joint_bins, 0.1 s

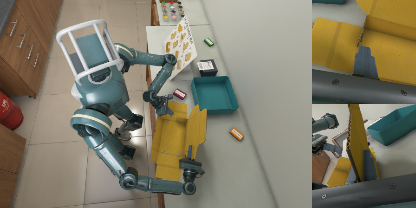R joints 51 33 -43 52 142 -86 -77, 556 -159 141, -4 100 1, 96 5 -28, 2. L joints 76 21 -88 128 36 -106 100, 414 36 124, 67 3 -74, 6 -100 1, 0. Torso joints 350. Base. Camera 366 -499 1142, -5 49 -87, 98 20 6

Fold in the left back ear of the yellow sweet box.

128 128 128 128 128 128 128 1 128 128 128 128 128 128 128 0 128 128 128 128
